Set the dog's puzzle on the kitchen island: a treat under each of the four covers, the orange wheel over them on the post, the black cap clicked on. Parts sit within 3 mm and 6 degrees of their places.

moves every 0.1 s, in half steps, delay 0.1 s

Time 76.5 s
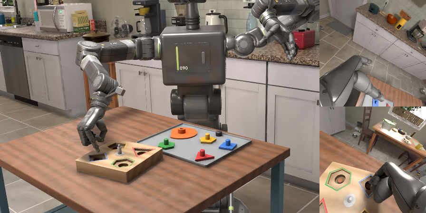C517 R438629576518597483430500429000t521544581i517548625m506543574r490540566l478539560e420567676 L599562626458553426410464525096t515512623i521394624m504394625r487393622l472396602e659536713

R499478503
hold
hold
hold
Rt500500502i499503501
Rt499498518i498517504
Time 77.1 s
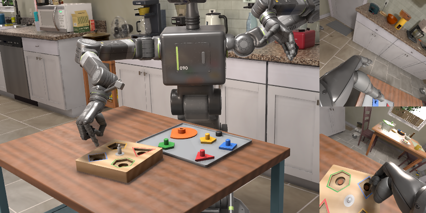C517 R438625576518597483430500429000t521544581i517548625m506543574r490540566l478539560e420565676 L599562626458553426410464525096t515512623i521394624m504394625r487393622l472396602e659536713

Rt497481538i497537504
Rt496458540i499547499l501500500
Rt496448524i500541495
Rt498462507
Rt499481499
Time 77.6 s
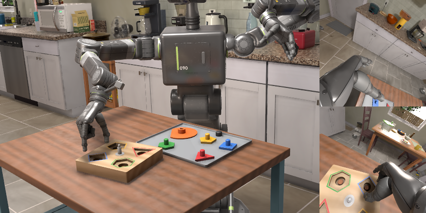C517 R438625576518597483430500429056t516500625i515600625m506543574r490540566l478539560e420565676 L599562626458553426410464525096t515512623i521394624m504394625r487393622l472396602e659536713

Rt499493498
hold
hold
hold
R503484503t500507502i500490502
R511472506t500513502i500484502
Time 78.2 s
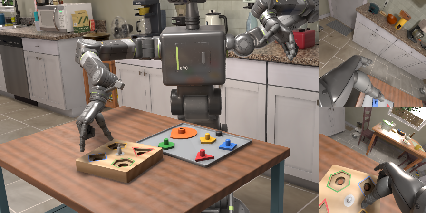C517 R438625576518597483430500429072t515488623i515606623m506543574r490540566l478539560e420565676 L599562626458553426410464525096t515512623i521394624m504394625r487393622l472396602e659536713

R533464520t500514501i500483501
R558472536499500498500t500510500i500487500
R584484550495500494500i500494500
R599498559491500491500i500495500
R605506563491500489500t500491498i500496500l501501499
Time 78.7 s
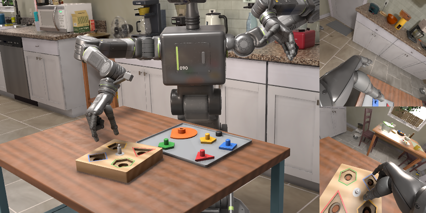C517 R448619582519596481430500429044t515505626i515585625m506543574r490540566l478539560e419561678 L599562626458553426410464525096t515512623i521394624m504394625r487393622l472396602e659536713

R603508563488500488500t500495500i500496500m500500499r500500499e502496499
R605510563490500487500t500504500i500500501m500501500r501500500l501500500
R606510564490500487500t500511500i500501500m500501500
R605510563490500487500t500510500m500500501r500500501
R607510562488500488500t500498500i500498500m500499500r499500500
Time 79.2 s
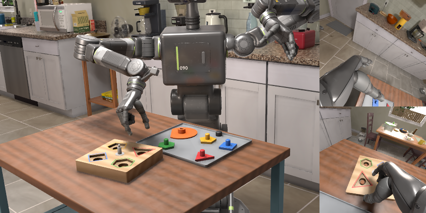C517 R474621596528592473430500429043t515505625i515582626m506544574r490540566l479539560e419561678 L599562627458553426410464525096t515512623i521394624m504394625r487393622l472396602e659536713

R604512561488500488500t500497500i500498500m500499499r500500499l500500499
R604512561488500488500t500503500i500501500m500500499r500501500l500501500
R605510563490500487500t500503500m500501500
R605510563490500487500t500503500m500500501r500500501
R602512562490500487500t500499500i500499500e565520455
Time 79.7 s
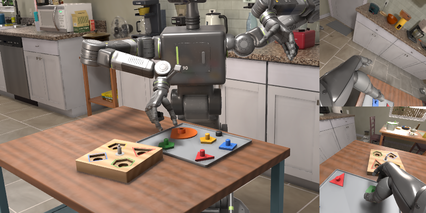C517 R500624611536586464430500429039t515508625i515582625m506544574r490541566l479539560e428566670 L599562627458553426410464525096t515512623i521394624m504394625r487393622l472396602e659536713

R601512560489500490500t500500499i500498500m500500499r500500499l500500499
R593514555491500491500m500500498r500500498
R578516546495500494500t500501500m500500498l500500498
R555518535t500501500i500501500m500500501r500500501l500499501
R534516522t500503500
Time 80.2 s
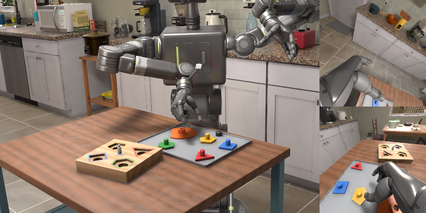C517 R523627624543580457429500429038t515509624i515581625m506544573r490540565l479540559e445571660 L599562627458553426410464525096t515512623i521394624m504394625r487393622l472396602e659536713

R513512509
Ri500501500
R498500501
hold
hold
R503506497t500505500i500495500
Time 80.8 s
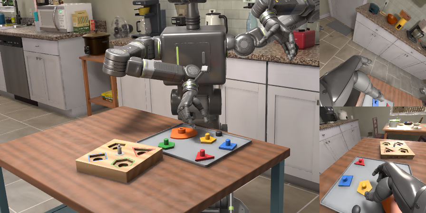C517 R528630626544579457429501429036t515511624i515582625m506544574r490540566l478539560e450574658 L599562627458553426410464525096t515512623i521394624m504394625r487393622l472396602e658536713

R509514491498498501500
R515526485t500505500i500495500
R518532481t500504500i500495500
R517532484499500498500t500503500i500495500
R514526487t500503500i500495500
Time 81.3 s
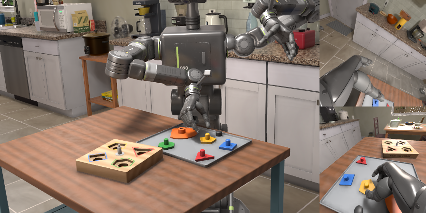C517 R531634624543579457430500429028t515517624i515576625m506544574r490540566l478539560e453577657 L599562627458553426410464525096t515512623i521394624m504394625r487393622l472396602e658536713

R509520491t500503500i500495500
R506512493t500504500i500495500
R503508497i500495500
Rt500504500i500495500
Rt500504500i500495500
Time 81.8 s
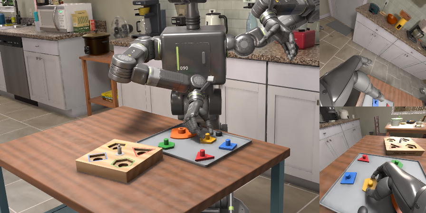C517 R533639621544579457430500429019t515522624i515569625m506544574r490540566l478539560e456580657 L599562627458553426410464525096t515512623i521394624m504394625r487393622l472396602e658536713

Ri500495500
Rt499504500i500495500
Rt499504500i500495500
Rt500504500i501495500
Rt500504500i500494500
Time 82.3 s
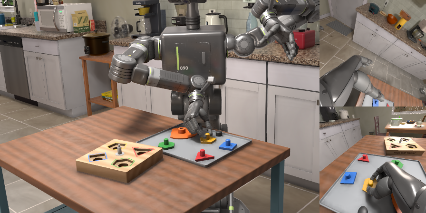C517 R533639621544579457430500429010t515527624i516561626m506544574r490540566l478539560e456580657 L599562627458553426410464525096t515512623i521394624m504394625r487393622l472396602e658536713

Rt500504500i500494500
Rt500501500i500498499
Rt500505498i501494497m500500499r500500499l501501499
Rt501510497i502490496m500500497r500500497l501500497
Rt501512497i502489496
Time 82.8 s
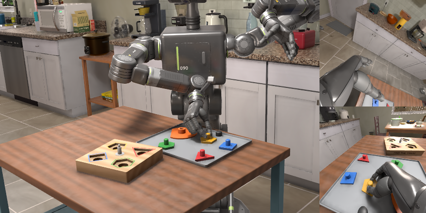C517 R533639621544579457430500429007t515529624i516557625m506544574r490540566l479539560e456580657 L599562627458553426410464525096t515512623i521394624m504394625r487393622l472396602e658536713

Rm500500497r500500497l501500497
Rt501512497m500500497r500500497l501500497
R498490501m500500497r500500497
R496476502m500500497r500500497l500500498
R488456499m500500497r500500497l500500498
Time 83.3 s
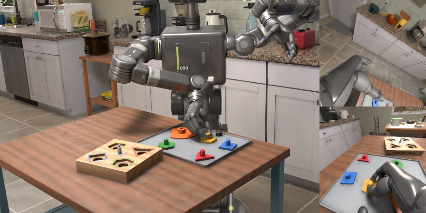C517 R533639621544579457430500429005t515530624i516557625m506544569r490540561l480539555e456580657 L599562627458553426410464525096t515512623i521394624m504394625r487393622l472396602e658536713

R473440494498504501500
R447438489498512501500m500500497r500501498l500501498
R417448480500522500500
R395468475502528499500m500500497r499501498
R387484472499532498500
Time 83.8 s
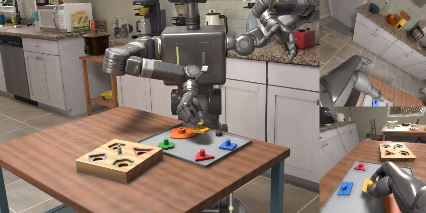C517 R524627619541579454425499434006t515530624i516557625m506544565r491541558l479540552e448572659 L599562627458553426410464525096t515512623i521394624m504394625r487393622l472396602e658536713

R385494473500532500500m500501498r499501499l500501499
R384496471500532500500
R384496471500532500500
R384498471500534500500r500502499l500501499
R384498471500534500500
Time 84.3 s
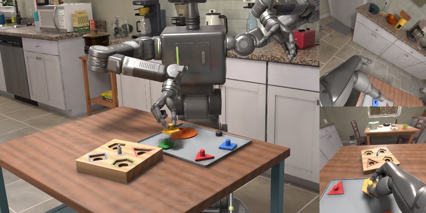C517 R496625612528579445411500455006t515530624i516557625m506545563r490542557l478541551e432571666 L599562627458553426410464525096t515512623i521394624m504394625r487393622l472396602e659536713

R384496471500534500500
R384496471500532500500
R384496471500532500500
R394500473498528501500e470494527
R406504476498522501500
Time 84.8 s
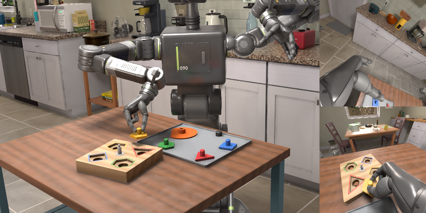C517 R468625604512579440402501481006t515530624i516557625m506545563r490543556l478542551e421571675 L599562627458553426410464525096t515512623i521394624m504394625r487393622l472396602e659537713

R426508481500514500500
R449512488
R472512495
R487508499
hold
